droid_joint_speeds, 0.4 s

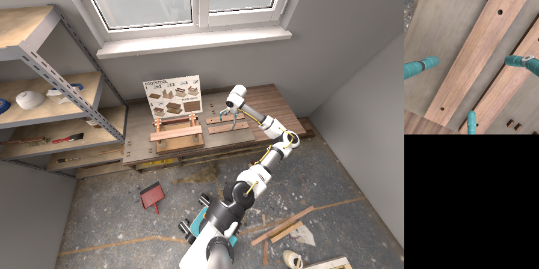R joints 112 103 -93 109 90 -102 44, 364 -656 92, 0 0 -100, 78 -63 0, 115, tips 0 -64 199, 56 32 200, -56 32 199. Torso joints 243. Base. Head -50 60. Camera 139 -63 949, 32 -38 -87, -77 -64 0

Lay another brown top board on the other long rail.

[-0.16, 0.03, -0.18, 0.03, -0.09, 0.34, 0.00, 0.34, 0.000, 0.000, 0.000, 0.000, 0.000, 0.000, 0.000, 0.000, 0.000, 0.000, 0.000, 0.000, 0.000, 0.00, 0.00]
